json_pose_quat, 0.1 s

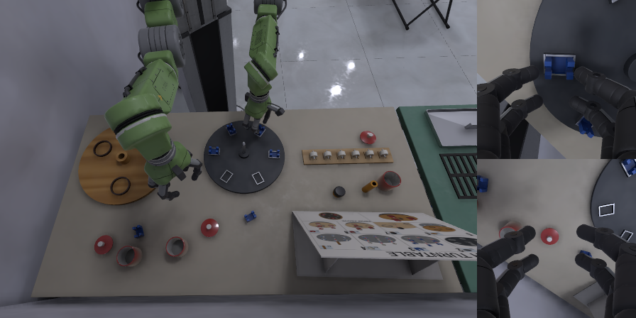R 430 -418 231, 0 -1 -100, -12 99 -1, 44, tips 18 -30 147, 18 30 146, -18 30 146, -18 -30 146. L 342 -75 56, 1 -1 -100, 29 -96 1, 37, tips 18 27 146, 18 -26 146, -18 -23 145, -18 23 145. Base. Camera 690 -420 774, -35 25 -90, 63 77 -3
{"right": {"position": [0.430, -0.418, 0.231], "rotation": [0.000, -0.058, 0.998, -0.005], "gripper": 0.044, "thumb": [0.018, -0.030, 0.147], "index": [0.018, 0.030, 0.146], "middle": [-0.018, 0.030, 0.146], "ring": [-0.018, -0.030, 0.146]}, "left": {"position": [0.342, -0.075, 0.056], "rotation": [0.004, 0.989, 0.149, 0.003], "gripper": 0.037, "thumb": [0.018, 0.027, 0.146], "index": [0.018, -0.026, 0.146], "middle": [-0.018, -0.023, 0.145], "ring": [-0.018, 0.023, 0.145]}, "base": [0.000, 0.000, 0.000]}

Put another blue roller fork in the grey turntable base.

{"right": {"position": [0.421, -0.460, 0.214], "rotation": [0.004, -0.184, 0.983, -0.018], "thumb": [0.018, -0.031, 0.147], "index": [0.018, 0.029, 0.147], "middle": [-0.018, 0.029, 0.147], "ring": [-0.018, -0.029, 0.147]}, "left": {"position": [0.350, -0.052, 0.072], "rotation": [0.003, 0.989, 0.148, 0.002], "gripper": 0.034, "thumb": [0.018, 0.026, 0.146], "index": [0.018, -0.025, 0.146], "middle": [-0.018, -0.024, 0.146], "ring": [-0.018, 0.024, 0.146]}}
